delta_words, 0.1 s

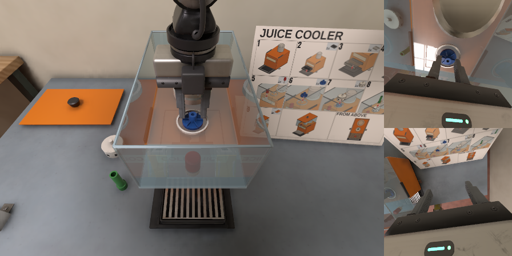R 341 99 253, 0 99 16, 100 0 -1, 80. L 2 247 244, 0 100 0, 100 0 0, 30. Base. Head 0 51. Camera 445, 0 78 63, 100 0 0

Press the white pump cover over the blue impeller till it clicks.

R right 0 L up 42
